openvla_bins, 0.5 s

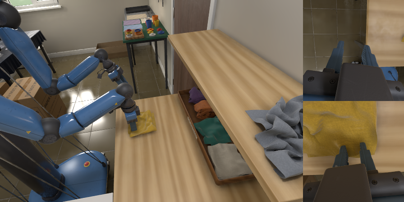R -94 129 847, 9 76 65, 28 61 -74, 28. L -168 -100 1032, 49 67 56, -2 65 -76, 40. Base. Camera 668, -8 -76 -65

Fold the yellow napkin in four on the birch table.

128 133 135 128 128 128 48 128 128 128 128 128 128 109 128 128 128
